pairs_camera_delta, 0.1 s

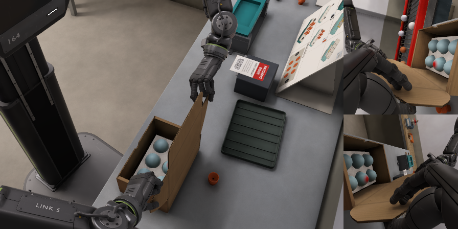R -39 182 842, 53 33 78, -3 -91 40, 22, tips 11 18 104, 20 48 106, 6 58 105, -8 34 56, -18 33 51. L 89 -38 1000, 19 91 36, 77 -37 52, 21, tips 11 -19 104, 20 -47 106, 5 -58 105, -8 -34 56, -18 -33 50. Base. Camera 989, 0 -58 -82

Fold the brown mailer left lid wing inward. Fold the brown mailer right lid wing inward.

R: position x=-8 y=-6 z=+4 rotation rx=+3.0 ry=+3.0 rz=+7.7 grip=-3 thumb thumb_x=+1 thumb_y=+0 thumb_z=+0 index index_x=+0 index_y=-6 index_z=+0 middle middle_x=+0 middle_y=+0 middle_z=+0 ring ring_x=+0 ring_y=+0 ring_z=+0 little little_x=+0 little_y=+1 little_z=+0 | L: position x=-11 y=-1 z=+1 rotation rx=+0.1 ry=-7.5 rz=-4.5 grip=-4 thumb thumb_x=+1 thumb_y=-3 thumb_z=+0 index index_x=+0 index_y=+3 index_z=+0 middle middle_x=+0 middle_y=+0 middle_z=+0 ring ring_x=+0 ring_y=+1 ring_z=+0 little little_x=+0 little_y=+1 little_z=+0 | base forward=+0 left=+0 turn_left=+0.0
